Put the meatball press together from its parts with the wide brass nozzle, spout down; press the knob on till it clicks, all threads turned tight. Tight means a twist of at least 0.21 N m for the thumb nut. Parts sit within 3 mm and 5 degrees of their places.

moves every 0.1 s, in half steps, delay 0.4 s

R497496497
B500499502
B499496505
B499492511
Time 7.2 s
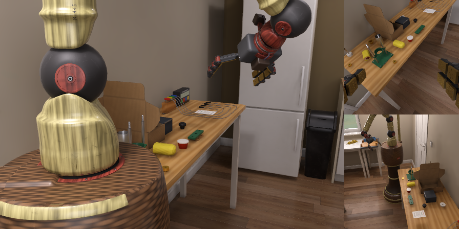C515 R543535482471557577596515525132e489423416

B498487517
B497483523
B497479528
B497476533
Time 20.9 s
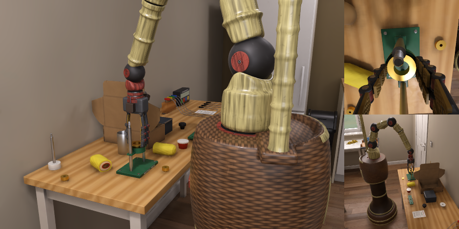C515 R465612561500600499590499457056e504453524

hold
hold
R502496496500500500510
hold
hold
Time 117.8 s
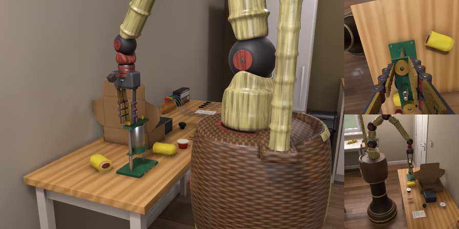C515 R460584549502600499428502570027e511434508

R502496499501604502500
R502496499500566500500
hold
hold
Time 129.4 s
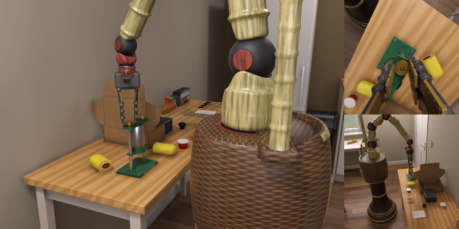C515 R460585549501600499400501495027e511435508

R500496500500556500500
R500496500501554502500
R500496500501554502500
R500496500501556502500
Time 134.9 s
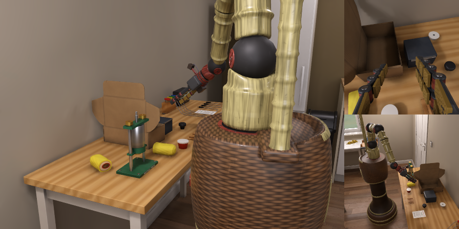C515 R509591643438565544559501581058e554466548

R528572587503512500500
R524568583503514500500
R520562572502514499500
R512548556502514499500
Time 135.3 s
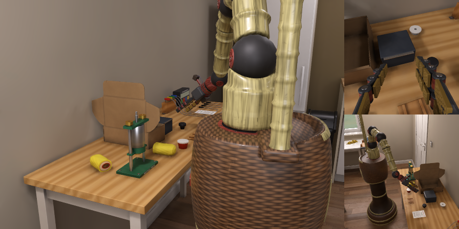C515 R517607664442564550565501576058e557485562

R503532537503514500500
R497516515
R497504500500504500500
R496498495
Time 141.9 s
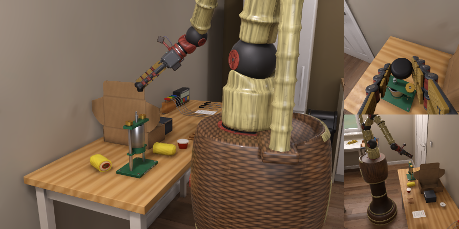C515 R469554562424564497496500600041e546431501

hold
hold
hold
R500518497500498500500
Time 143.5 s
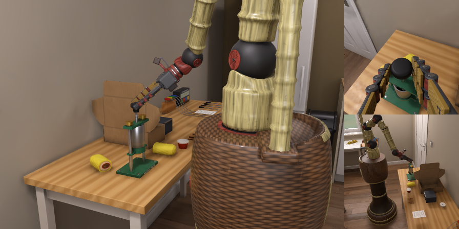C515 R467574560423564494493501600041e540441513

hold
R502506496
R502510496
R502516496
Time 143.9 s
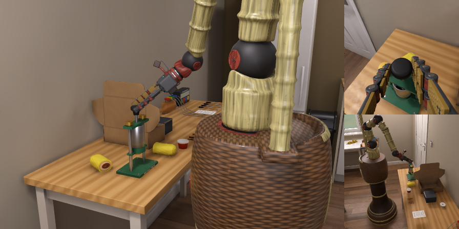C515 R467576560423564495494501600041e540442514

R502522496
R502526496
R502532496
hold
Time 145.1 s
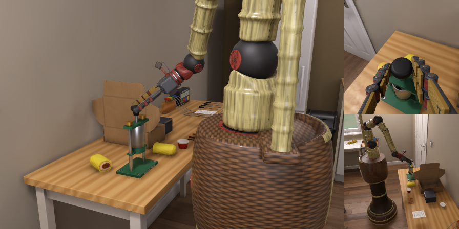C515 R467577560422562495494501600041e540443515

hold
R505492496
R517480498
R528464499500500500536
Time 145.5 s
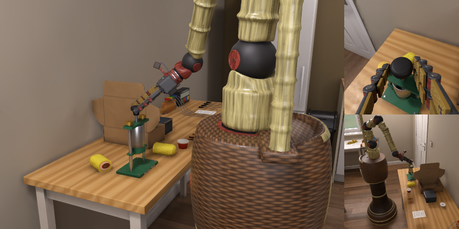C515 R467577560423564495494501600054e540443515

R533444501
R528430499
R514418498
R503412497
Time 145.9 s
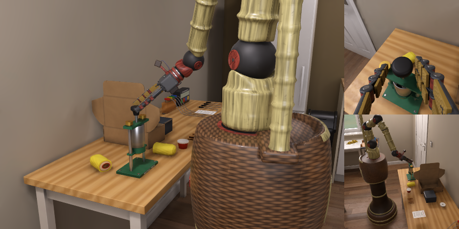C515 R470573560423564495494501600054e542440512

R497422497
R497442497
R499468498
R500486500
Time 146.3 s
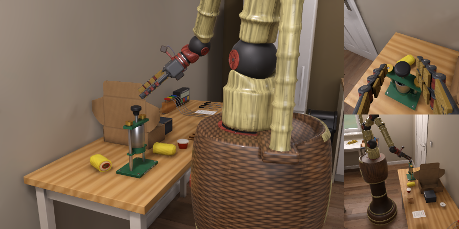C515 R473555561423564495494501600069e547431502

R502496499
hold
hold
hold
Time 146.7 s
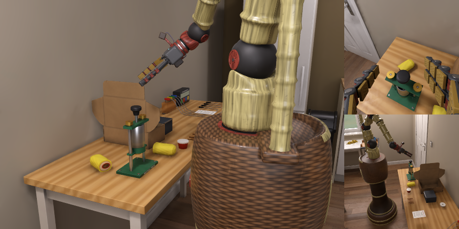C515 R473550560423564495494501600090e548428498

hold
R503498497
hold
hold
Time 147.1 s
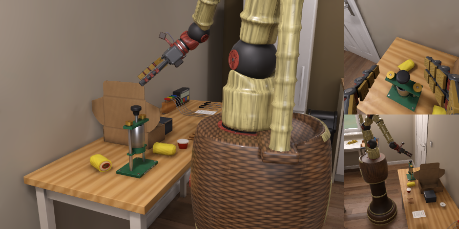C515 R473550561423564495494501600090e548428498

hold
hold
hold
hold
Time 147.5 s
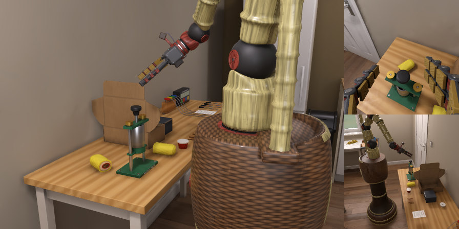C515 R473550561423564495494501600090e548428498

hold
hold
hold
hold
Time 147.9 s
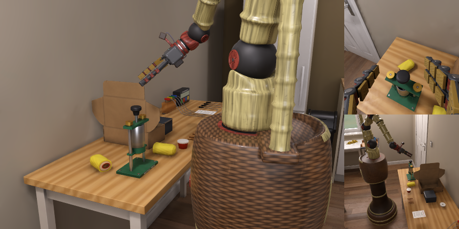C515 R473550561423564495494501600090e548428498

done
